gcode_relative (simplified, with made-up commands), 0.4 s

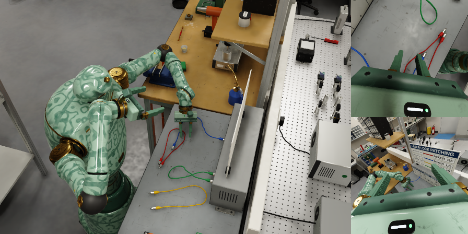R 367 -46 566, 54 79 -29, 81 -58 -8, 110. L 421 205 86, 16 -50 -85, -94 -33 1, 34. Base. Camera 752 -866 1475, -22 63 -75, 95 32 -1

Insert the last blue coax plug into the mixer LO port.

T2 G91 G1 X-40.0 Y-7.2 Z-19.8 A0.3 B-0.4 C-18.8 S33.6
